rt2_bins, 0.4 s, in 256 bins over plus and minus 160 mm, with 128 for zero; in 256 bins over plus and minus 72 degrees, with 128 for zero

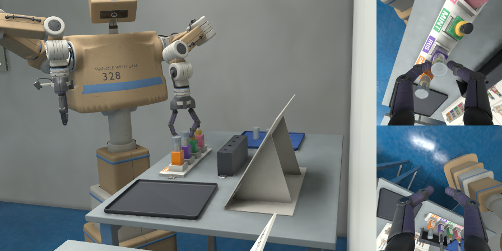R 269 -327 1071, 0 0 -100, -92 40 0, 23, tips 0 -20 146, 0 20 146. L 408 67 971, 0 0 -100, 35 94 0, 33, tips 0 25 145, 0 -24 146. Base. Camera 1752 -806 1357, -81 54 -21, 56 83 -5

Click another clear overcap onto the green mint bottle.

0 128 128 128 128 128 128 209 128 128 128 128 128 128 128 130 150 128 128 128 172 128 129 128 128 127 128 128 128 128
